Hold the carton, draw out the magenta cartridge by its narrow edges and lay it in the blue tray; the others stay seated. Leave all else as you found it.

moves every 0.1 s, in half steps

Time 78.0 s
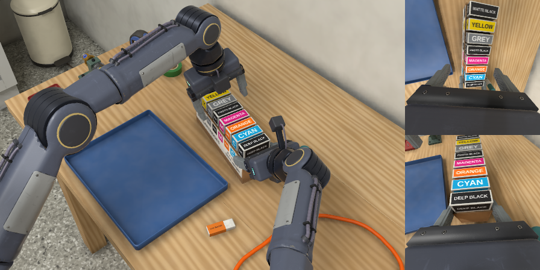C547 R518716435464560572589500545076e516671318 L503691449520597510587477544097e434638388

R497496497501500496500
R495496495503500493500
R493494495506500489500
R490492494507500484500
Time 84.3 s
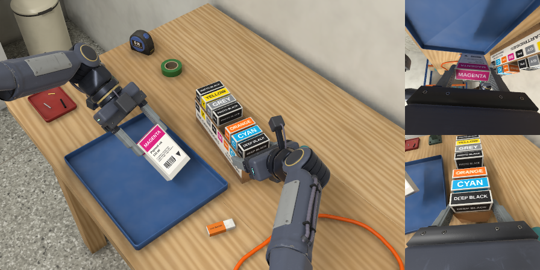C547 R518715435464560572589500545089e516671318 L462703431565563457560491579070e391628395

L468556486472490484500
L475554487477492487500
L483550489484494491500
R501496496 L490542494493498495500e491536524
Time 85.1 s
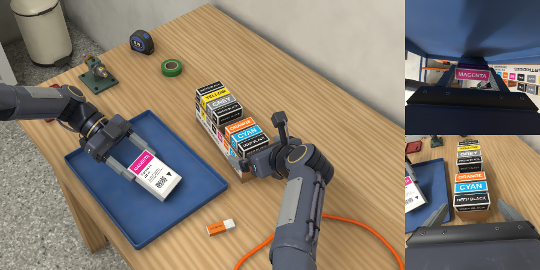C547 R519709432464560572589500545110e518666315 L455722430575545451555500584070e386643406

R521430455 L489540504
R526438439 L491534504503500503490
R528454431 L494522501503500503490
R528468433 L498510498503500503490
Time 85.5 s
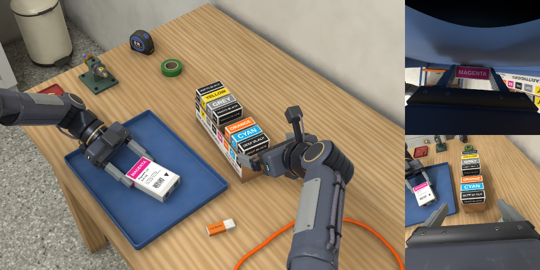C547 R524697421464560572589500545110e523656304 L453728432574545451555500583069e386647408

R521478446 L500502498503498503490
R515486464
R506494482 L500500498503500503500
hold
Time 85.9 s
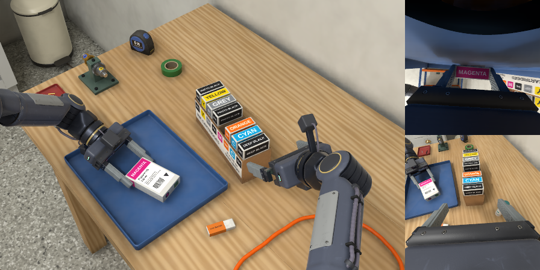C547 R528694414464560572589500545110e526652297 L453729432574546451555500584070e386647408

R499498496
hold
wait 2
L500498498500500500500
hold
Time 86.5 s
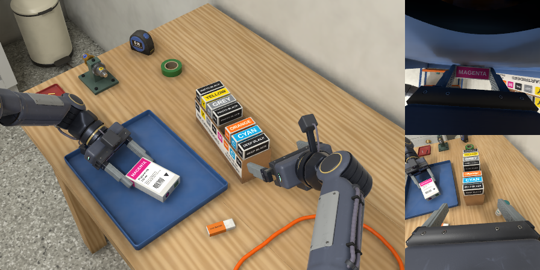C547 R528694413464560572589500545110e526652297 L453729432574545451555500584070e386647408

hold
hold
L500498498500500500526
hold
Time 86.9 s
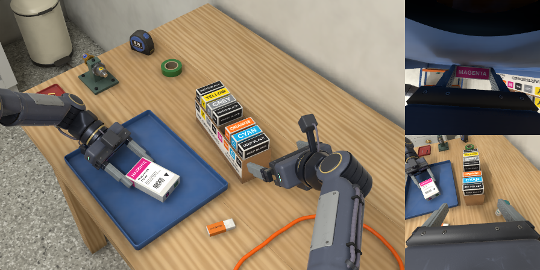C547 R528694413464560572589500545110e526652297 L453729432574545451555500583070e386647408

hold
hold
hold
hold
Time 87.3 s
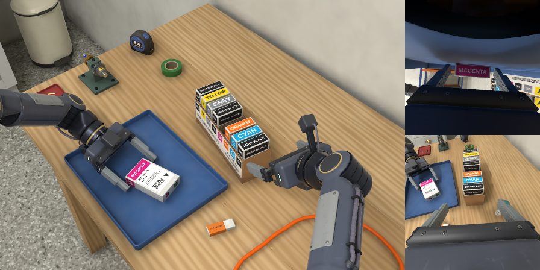C547 R528694413464560572589500545110e526652297 L453729432574545451555500584096e386647409

L498492498502500502500
L492476502503500503500
L485454507
L478430513
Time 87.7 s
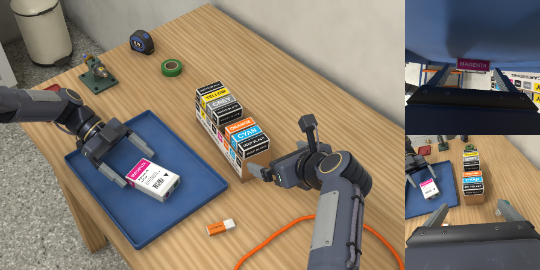C547 R528694413464560572589500545110e526652297 L451724433574547452555500584096e386644407

L476414513
L476406513
L481414508
L487436505
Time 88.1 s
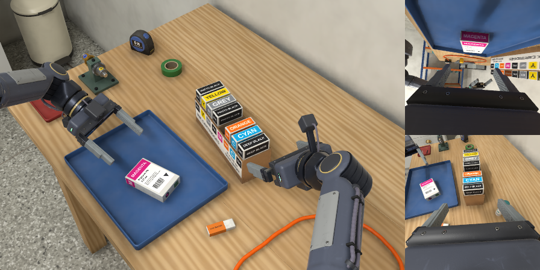C547 R528694413464560572589500545110e526652297 L446707436574547452555500584096e383636401

L492458502
hold
L500494498
hold
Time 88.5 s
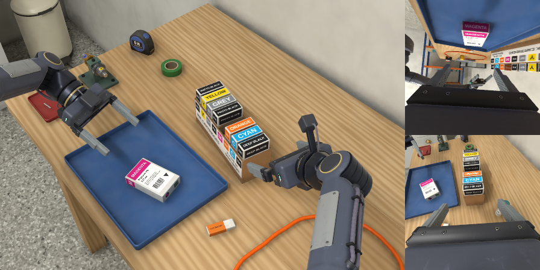C547 R528694413464560572589500545110e526652297 L445702436574547451555500584096e383634400

L500498498
hold
hold
hold
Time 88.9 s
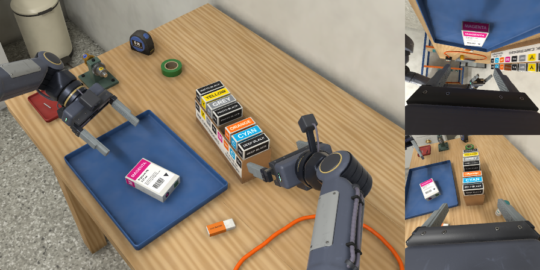C547 R528694413464560572589500545110e526652297 L445702436574547451555500584096e383634400

hold
hold
hold
hold
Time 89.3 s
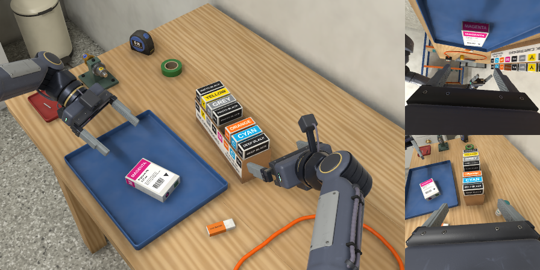C547 R528694413464560572589500545110e526652297 L445702436574547451555500584096e383634400

done
